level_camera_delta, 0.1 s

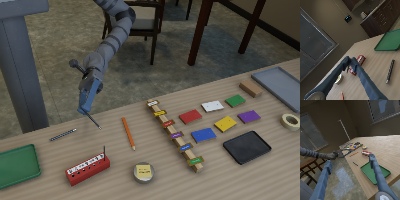R -548 507 498, 98 7 21, 18 28 -94, 124. L -156 615 616, 0 5 -100, -62 79 4, 4. Camera 1501, 7 66 74, 99 -11 0

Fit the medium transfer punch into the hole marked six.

R500500500 L507485468507488523496
